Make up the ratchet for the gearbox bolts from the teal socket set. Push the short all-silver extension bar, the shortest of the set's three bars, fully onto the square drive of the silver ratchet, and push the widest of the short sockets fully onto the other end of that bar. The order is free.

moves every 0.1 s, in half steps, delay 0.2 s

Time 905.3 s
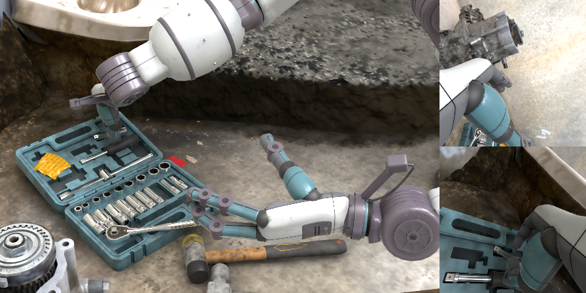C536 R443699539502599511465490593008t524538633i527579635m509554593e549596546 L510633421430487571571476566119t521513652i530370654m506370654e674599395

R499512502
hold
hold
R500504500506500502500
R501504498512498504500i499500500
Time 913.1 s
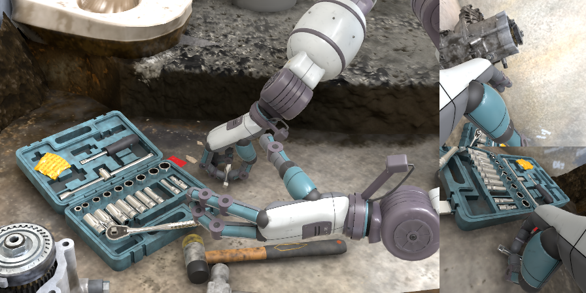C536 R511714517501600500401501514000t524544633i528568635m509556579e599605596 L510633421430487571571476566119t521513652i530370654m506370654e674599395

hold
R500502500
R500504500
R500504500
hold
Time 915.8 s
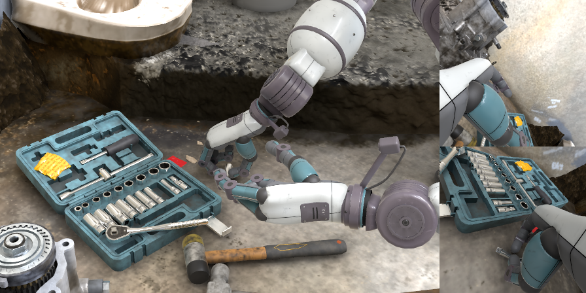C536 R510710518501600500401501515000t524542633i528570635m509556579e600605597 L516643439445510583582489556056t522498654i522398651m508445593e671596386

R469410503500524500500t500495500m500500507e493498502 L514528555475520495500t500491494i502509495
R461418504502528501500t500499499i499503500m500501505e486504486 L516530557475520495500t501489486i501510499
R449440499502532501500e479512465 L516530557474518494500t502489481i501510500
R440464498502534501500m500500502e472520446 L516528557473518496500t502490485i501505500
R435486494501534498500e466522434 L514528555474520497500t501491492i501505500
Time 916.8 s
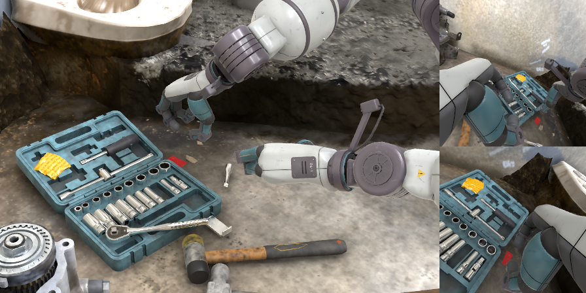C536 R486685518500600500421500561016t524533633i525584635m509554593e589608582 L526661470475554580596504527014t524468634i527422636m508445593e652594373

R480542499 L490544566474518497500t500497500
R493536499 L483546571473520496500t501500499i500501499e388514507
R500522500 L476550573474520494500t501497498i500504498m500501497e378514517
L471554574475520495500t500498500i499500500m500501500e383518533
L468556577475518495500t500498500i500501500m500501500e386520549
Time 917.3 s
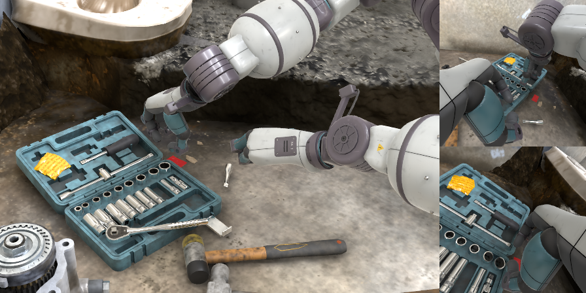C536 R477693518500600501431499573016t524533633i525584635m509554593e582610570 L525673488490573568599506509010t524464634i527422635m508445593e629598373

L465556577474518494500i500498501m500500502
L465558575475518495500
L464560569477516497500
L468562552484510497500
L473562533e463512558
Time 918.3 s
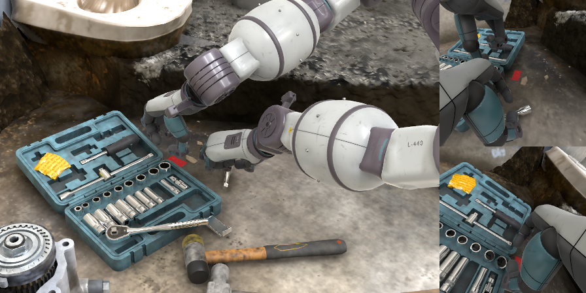C536 R477694518499600501431499573016t524533633i525584635m509554593e582610570 L511705516506590544599500486007t524462633i527422635m508446593e590606402

hold
L496510499
L491520498
L490524497499498502500
L490524500
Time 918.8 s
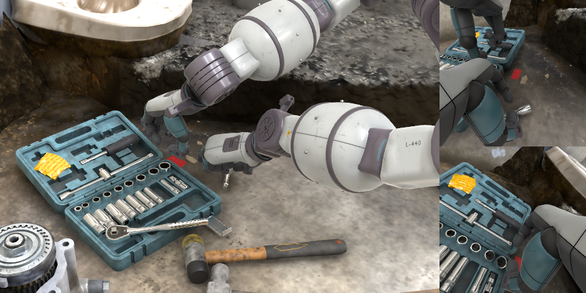C536 R477694517499600501431499572016t524533633i525584635m509554593e582610570 L510707517506590544599500487007t524462633i527422635m508446593e590607403

L496524499
L498522499
L502512501
L502504501
hold
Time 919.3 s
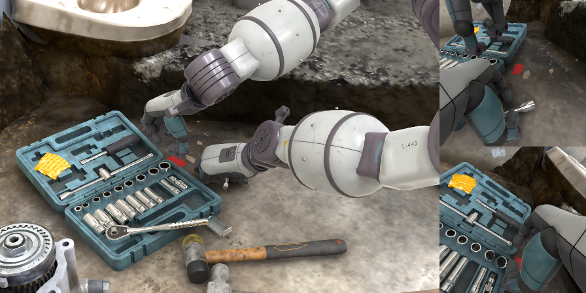C536 R477694517499600501431499572016t524533633i525584635m509554593e582610570 L508713516505590543599500487007t524462633i527422635m508446593e591609408

hold
L500504500
L500506500
hold
L500502500
hold
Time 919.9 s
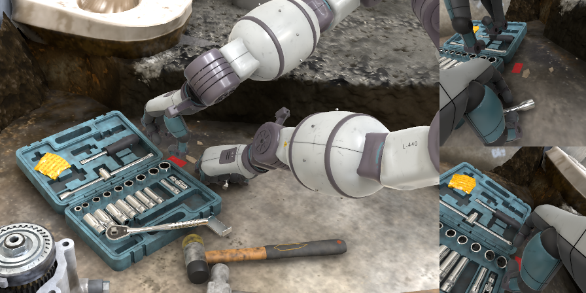C536 R477694517499600501431499572016t524533633i525584635m509554593e582610570 L508714516505590543599500488007t524462633i527422635m508446593e591609409

hold
Lt500498500i500502500
Lt500495500i500505500
hold
Li501505500
Lt500497500i501505500
Li501505500
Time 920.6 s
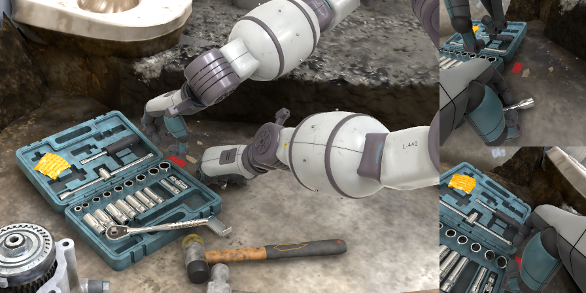C536 R477694517499600501431499572016t524533633i525584635m509554593e582610570 L509714516505590543599500488001t524458633i527427635m508446593e591609409

Lt499497500i500505500
Lt500500499i500501499m500500499
Lt500498499i500502498m500500497
Lt501497498i501503497m500501496
Lm500500496
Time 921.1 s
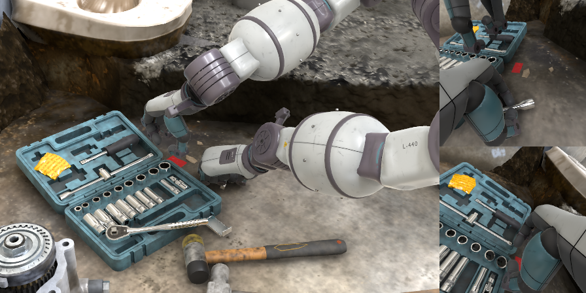C536 R477694517499600501431499572016t524533633i525584635m509554593e582610570 L508714516505590543599500488000t524457633i527431636m508446593e591609409

Lt501495498i501504498m500500496
Lt500496499i500503499m500500496
Lt500498500i500502500m500500496
Lt500499500i500501500m500500496
Lm500499498
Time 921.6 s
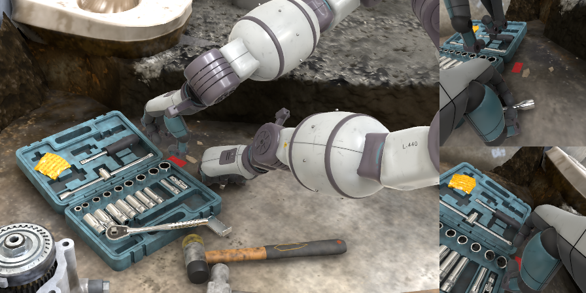C536 R477694517499600501431499572016t524533633i525584635m509554593e582610570 L508714516505590543599500488000t524456632i527431635m509446586e591609409

hold
Lt500498499i500503499
L500500500t501497498m500500499
Lt501496498i501504498m500499497
L500498500i501504498
L500494500m500499497
L500490500m500500498
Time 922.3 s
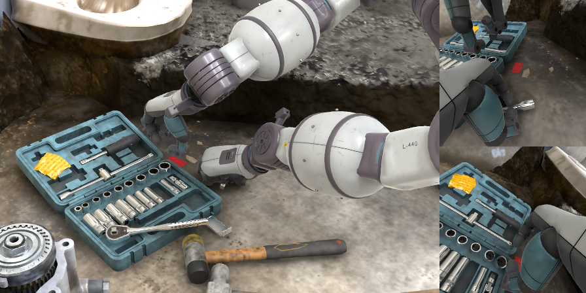C536 R477694517499600501431499572016t524533633i525584635m509554593e582610570 L508714516505590543599500488000t524456632i527431635m509445583e591609409

L500486500m500500498
L499480502e491494485
L500476500
L500472500t501495498i501505498
R500500500 L500470500t501494498i501506497
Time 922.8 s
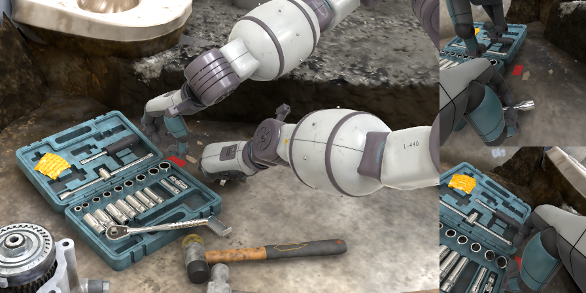C536 R477694517499600501431499572016t524533633i525584635m509554593e582610570 L508711516505590543599501488000t524456632i528431635m509444579e591608407

L499470502t501493498i501507497
L500476500t501492497i501507496
L498486499t501491496i501508496
hold
L500500500t502490495i502509495
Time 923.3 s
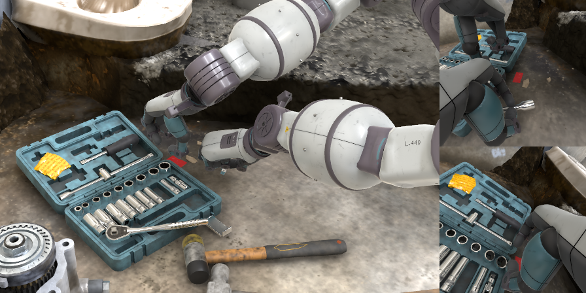C536 R477694517499600501431499572016t524533633i525584635m509554593e582610570 L509704516505590543599501488000t524455633i528432635m509444579e590607403

hold
L500498497
L503492487495504503500
L506482474491508508500
L507470459484512513500e498480452
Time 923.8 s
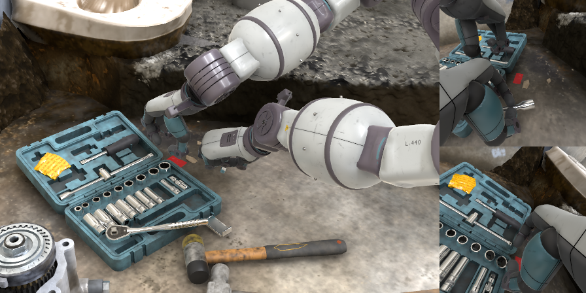C536 R477694517499600501431499572016t524533633i525584635m509554593e582610570 L508703516505590543599501488000t524455633i528432635m509444579e590607402

L509464451482516516500e496474442
L511462445480518518500e498472439
L514462445480518518500e502470440
L511462445479518519500e501470442
L509462445479518519500
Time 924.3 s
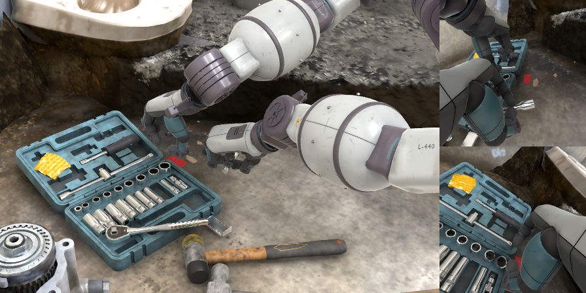C536 R477694517499600501431499573016t524533633i525584635m509554593e582610570 L510695504497595530596510475000t525455633i528432635m509444579e590601389

L507466447479518516500
L503468448479518516500
L495472452479518519500
L490474456479518519500
L483478460479518516500e483470470
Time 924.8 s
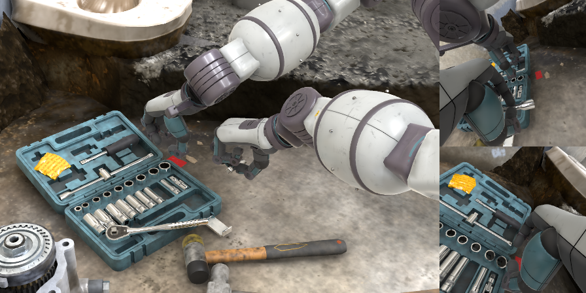C536 R477694517499600501431499572016t524533633i525584635m509554593e582610570 L512685489484598512588520457000t525455633i528432635m509444579e591593375

L476482463479518516500e477470474
L471486466479518519500e480476481
L468490466479518519500
L464488468480518518500
L466488469479518516500
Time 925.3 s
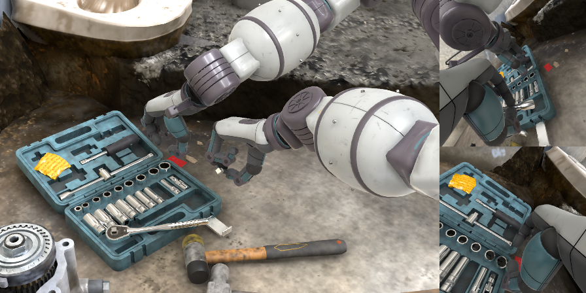C536 R477694517499600501431499572016t524533633i525584635m509554593e582610570 L506680478467594497575524438000t525455633i528432635m509444579e587586367

L464488468478518518500
L467490468479518519500
L465490467479518519500t501491496i501508496
R500502500 L464490468480518518500t501492497i501507497e483480489
R499516502 L461492468480518518500t501493497i501506497e482480490
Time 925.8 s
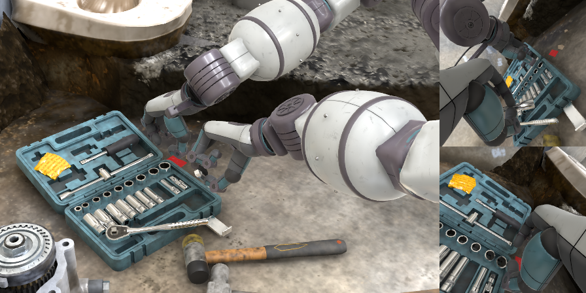C536 R477694517499600501431499572016t524533633i525584635m509554593e582610570 L496676469449585486558522422000t525455633i528432635m509444579e583581364

R499528502 L457494470479518519500i501507497e482486493
R499534502 L445500476479516519500i501506497e477492502
R499536502 L431502483480518518500t501495498i500504498e470496514
R499534502 L418510490480516518500e463502529
R500530500 L409514498482516516500t501494497i501506497
